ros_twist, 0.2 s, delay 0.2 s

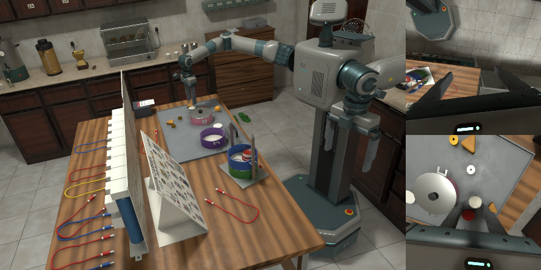R 507 -605 95, -1 1 -100, 1 -100 -1, 62. L 506 500 306, 0 0 -100, 0 100 0, 128. Base. Camera 1219 963 915, -37 -76 -53, -86 49 -11

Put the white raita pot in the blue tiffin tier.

right_twist: {linear: {x: 0.001, y: 0.001, z: -0.002}, angular: {x: 0.00, y: 0.00, z: 0.00}}
right_gripper: {position: 0.062}
left_twist: {linear: {x: 0.000, y: 0.000, z: 0.000}, angular: {x: 0.00, y: 0.00, z: 0.00}}
left_gripper: {position: 0.128}
cmd_vel: {linear: {x: 0.000, y: 0.000}, angular: {z: 0.00}}
